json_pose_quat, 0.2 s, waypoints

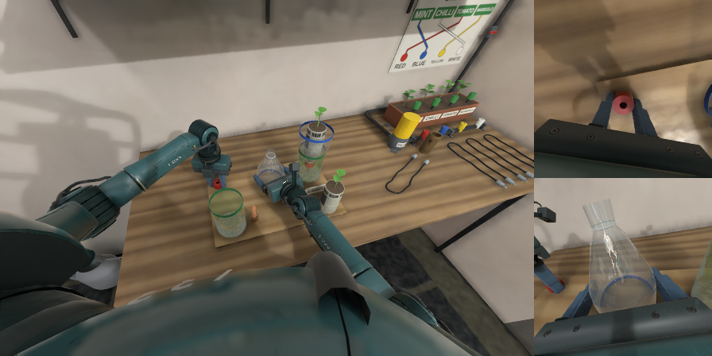R 582 133 802, 71 66 -26, 68 -73 1, 91. L 509 298 780, 0 0 -100, 11 -99 0, 33. Base. Head 14 48. Camera 105 20 1325, 65 17 -75, 25 -97 0
{"right": {"position": [0.582, 0.133, 0.802], "rotation": [0.220, -0.739, -0.293, -0.565], "gripper": 0.091}, "left": {"position": [0.509, 0.298, 0.780], "rotation": [0.001, 0.999, 0.053, -0.001], "gripper": 0.033}, "base": [0.000, 0.000, 0.000], "head": [0.253, 0.842]}

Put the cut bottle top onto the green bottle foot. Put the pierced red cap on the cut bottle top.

{"right": {"gripper": 0.087}, "left": {"rotation": [0.002, 0.999, 0.053, -0.001], "gripper": 0.028}}
